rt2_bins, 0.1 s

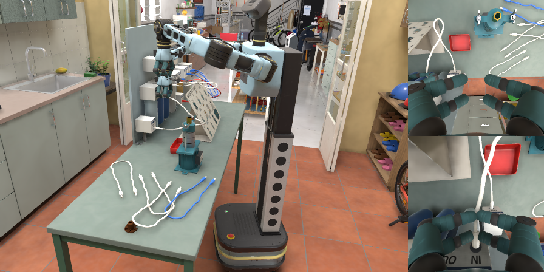R 525 -31 236, 0 0 -100, 28 96 0, 0, tips 19 -6 106, 19 8 109, -19 10 107, -19 -11 108. L 511 182 400, 1 0 -100, 30 95 0, 23, tips 19 20 109, 19 -19 109, -19 -19 109, -19 19 109. Base. Camera 415 1580 722, -6 -92 -40, -100 5 3

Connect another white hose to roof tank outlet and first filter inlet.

0 129 128 128 128 128 128 255 128 128 128 128 128 128 128 128 128 128 128 128 128 128 128 128 128 128 202 128 128 128 128 128 128 128 128 128 128 128 128 128 128 128
